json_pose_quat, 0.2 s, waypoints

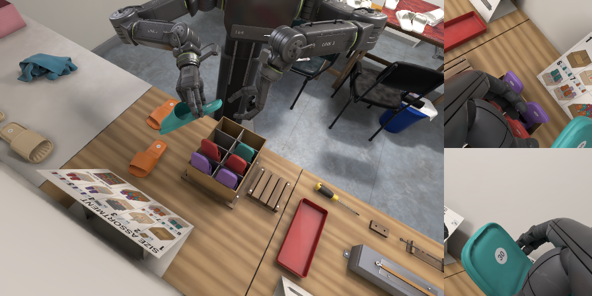R 583 -192 1190, 50 35 -79, 86 -15 48, 66, tips 13 2 104, 20 80 105, 6 81 105, -8 35 48, -18 34 43. L 580 -100 1203, 1 -81 -59, -65 -46 61, 30, tips 12 -18 105, 20 -60 105, 6 -61 105, -9 -34 55, -18 -33 50. Base. Camera 1003 -183 1690, -51 9 -86, -1 99 11
{"right": {"position": [0.583, -0.192, 1.190], "rotation": [0.049, 0.689, 0.649, 0.318], "gripper": 0.066, "thumb": [0.013, 0.002, 0.104], "index": [0.020, 0.080, 0.105], "middle": [0.006, 0.081, 0.105], "ring": [-0.008, 0.035, 0.048], "little": [-0.018, 0.034, 0.043]}, "left": {"position": [0.580, -0.100, 1.203], "rotation": [0.421, 0.838, -0.307, 0.162], "gripper": 0.030, "thumb": [0.012, -0.018, 0.105], "index": [0.020, -0.060, 0.105], "middle": [0.006, -0.061, 0.105], "ring": [-0.009, -0.034, 0.055], "little": [-0.018, -0.033, 0.050]}, "base": [0.000, 0.000, 0.000]}

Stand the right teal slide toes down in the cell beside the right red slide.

{"right": {"rotation": [0.049, 0.689, 0.650, 0.318], "gripper": 0.051, "thumb": [0.013, 0.018, 0.104], "index": [0.020, 0.071, 0.106], "middle": [0.005, 0.072, 0.105], "ring": [-0.008, 0.035, 0.047]}, "left": {"position": [0.576, -0.113, 1.222], "rotation": [0.455, 0.846, -0.217, 0.175], "thumb": [0.013, -0.017, 0.105], "index": [0.020, -0.061, 0.105], "middle": [0.005, -0.061, 0.105], "little": [-0.018, -0.033, 0.049]}}
